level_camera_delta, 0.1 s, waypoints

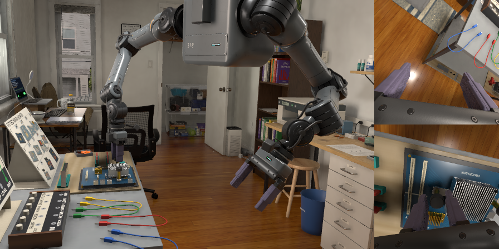R -289 431 1471, 0 100 0, 59 0 -80, 33. L 171 346 881, -59 80 -10, -51 -28 81, 94. Camera 517, 1 18 98, 100 -3 0

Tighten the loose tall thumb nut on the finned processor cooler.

R499500499500398500500 L500500500500498500500
